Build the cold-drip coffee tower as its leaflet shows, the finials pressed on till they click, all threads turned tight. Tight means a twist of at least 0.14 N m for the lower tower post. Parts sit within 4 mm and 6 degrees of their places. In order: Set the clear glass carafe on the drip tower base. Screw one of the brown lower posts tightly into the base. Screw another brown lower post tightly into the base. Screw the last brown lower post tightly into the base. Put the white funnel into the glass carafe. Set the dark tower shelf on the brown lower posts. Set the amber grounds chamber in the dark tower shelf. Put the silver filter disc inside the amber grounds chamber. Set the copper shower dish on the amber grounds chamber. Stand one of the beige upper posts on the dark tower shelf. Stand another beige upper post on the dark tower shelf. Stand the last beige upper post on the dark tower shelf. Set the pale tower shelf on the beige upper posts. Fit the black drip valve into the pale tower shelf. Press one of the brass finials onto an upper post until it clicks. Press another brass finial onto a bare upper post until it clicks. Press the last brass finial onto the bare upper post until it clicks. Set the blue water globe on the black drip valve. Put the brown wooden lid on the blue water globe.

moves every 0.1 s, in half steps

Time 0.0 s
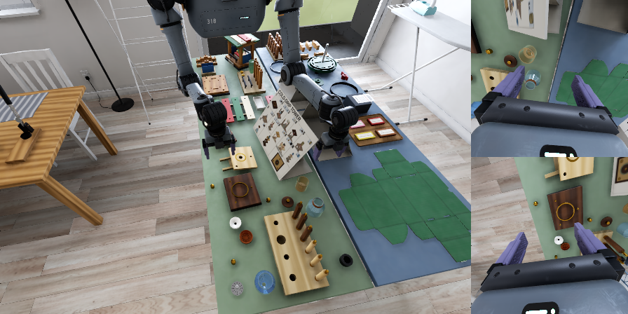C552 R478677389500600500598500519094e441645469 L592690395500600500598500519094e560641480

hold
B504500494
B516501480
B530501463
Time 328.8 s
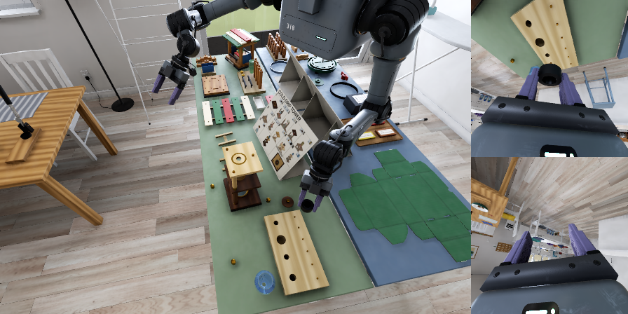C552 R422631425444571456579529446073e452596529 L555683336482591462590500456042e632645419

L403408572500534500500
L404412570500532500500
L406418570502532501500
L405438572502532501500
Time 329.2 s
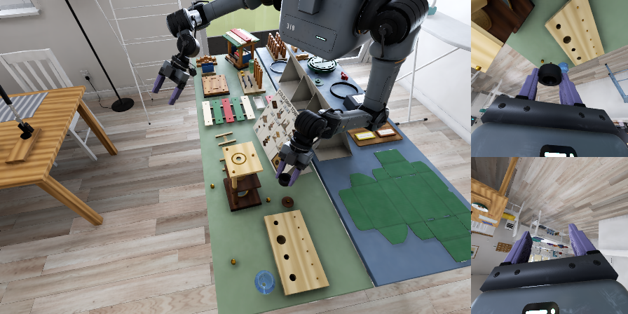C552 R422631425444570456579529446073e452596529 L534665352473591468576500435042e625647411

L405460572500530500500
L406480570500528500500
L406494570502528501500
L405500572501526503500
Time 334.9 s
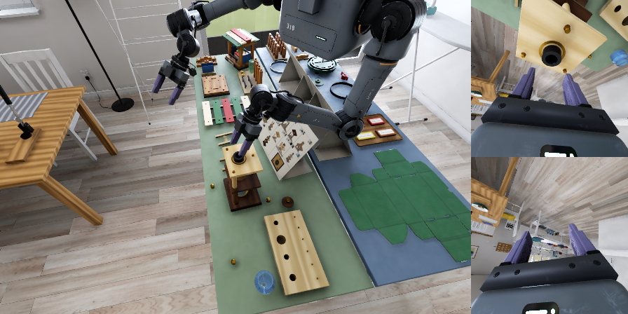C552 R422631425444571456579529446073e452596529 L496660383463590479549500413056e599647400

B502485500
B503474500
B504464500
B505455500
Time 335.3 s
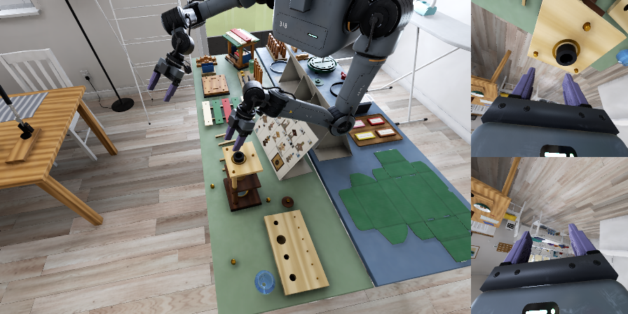C552 R414631432444571456579529446073e444596536 L488660390463590479549500413056e591647407

B506448500
B507442500
B508438501
B508436501
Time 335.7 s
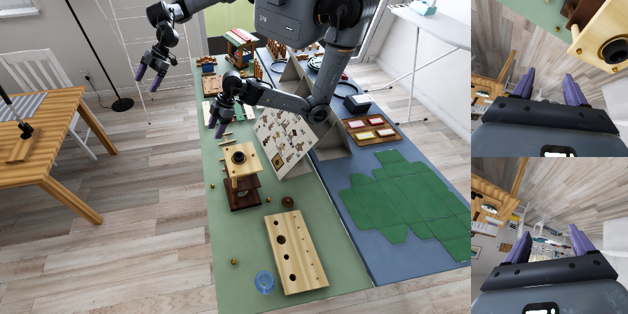C552 R395631449444571456579529447073e425596553 L469660407463590479549500413056e572647425

B508436500
B507438500
B507441500
B506446500
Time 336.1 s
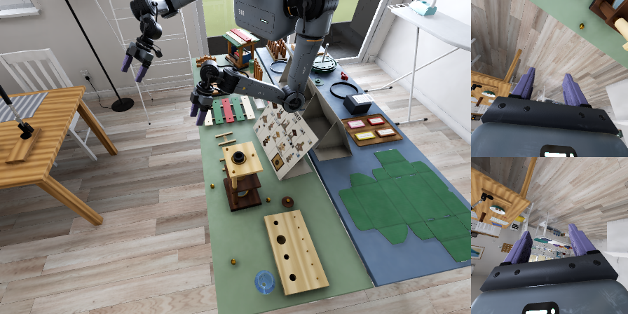C552 R375631468444571456579529447073e404596572 L448660426463590479549500413056e551647444

B506453500
B505461500
B503470500
B502480500
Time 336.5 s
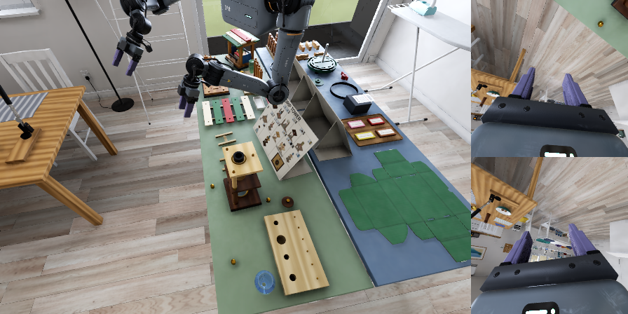C552 R361631481444570456579529447073e391596584 L434660439463590479549500413056e538647456

B501490500
hold
hold
hold
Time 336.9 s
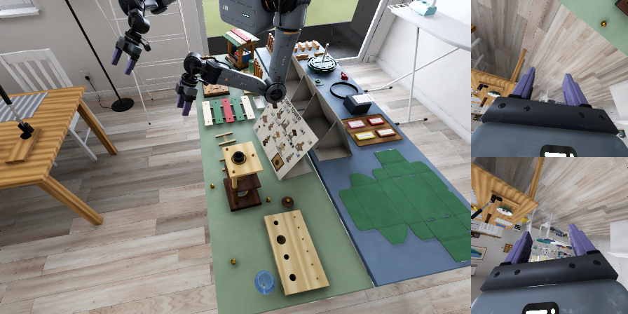C552 R359631482444571456579529447073e389596586 L433660440463590479549500413056e536647458

hold
L504510495500496500480
L509526484500490500500
L516548471500482500500
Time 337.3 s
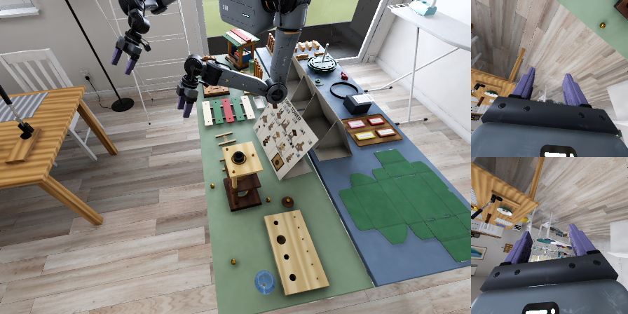C552 R359631483444571456579529447073e389596586 L434663438464590478553500415056e538647456

L521568461500474500500
L529582444500466500500
L537586432500462500500
L541586425500458500500
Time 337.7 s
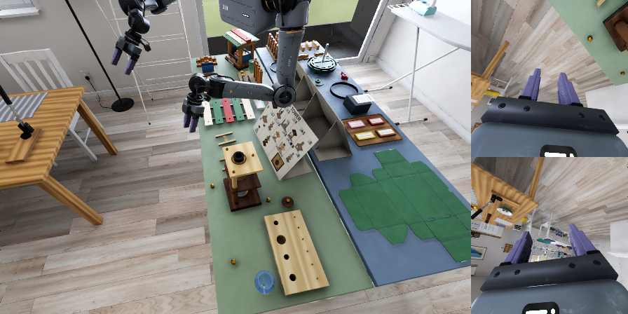C552 R359631483444571456579529447073e389596586 L440680427470590469572500431036e546645447

L544586422500454500500
L546586418500452500500
L546586418500454500500
L544586422500456500500
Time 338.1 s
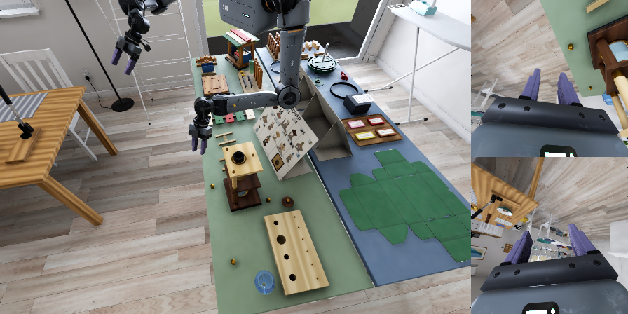C552 R359631483444571456579529447073e389596586 L450700408483591461592500461036e548643442

L542586428500456500500
L537586438500462500500
L529584449500468500500
L523580463500474500500
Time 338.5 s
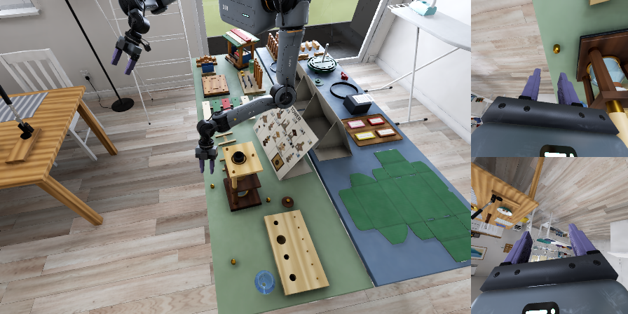C552 R359631483444571456579529447073e389596586 L459719394496591458599500490036e543644444

L514574475500482500500
L508556490500490500500
L501532498
L500514500
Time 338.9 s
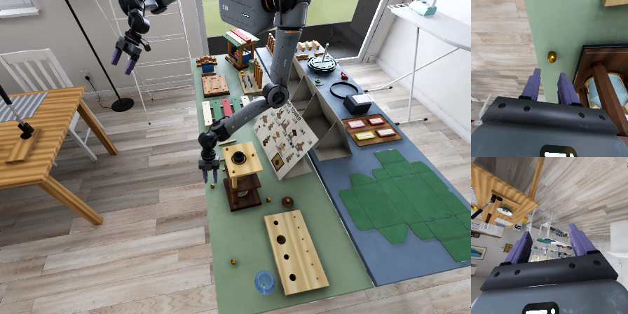C552 R359631483444571456579529447073e389596586 L461732390500591458600500499036e536644445

hold
hold
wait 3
L501500498
hold
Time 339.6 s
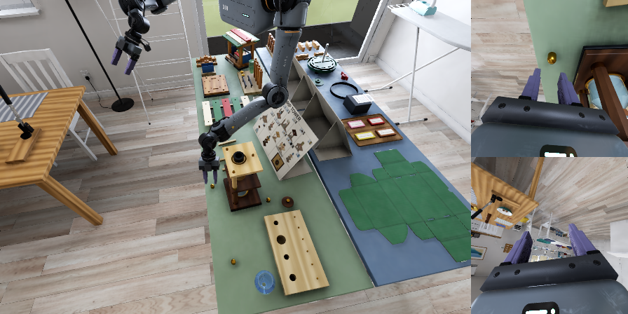C552 R359631483444571456579529447073e389596586 L461732390500591458600500499036e536644446

hold
hold
L500506500
L499514502
L501524503499498502500
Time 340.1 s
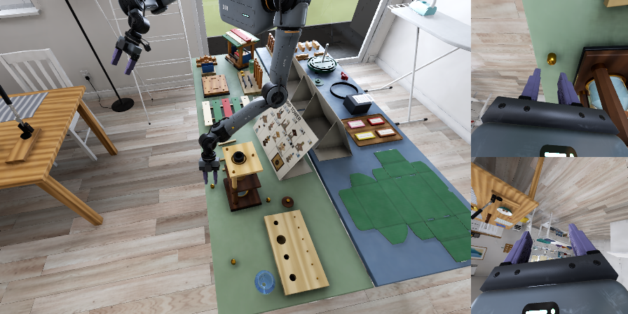C552 R359631483444571456579529447073e389596586 L461734390500591458600500499036e535644446

L501532503
L501536503
L497534501
L500526500
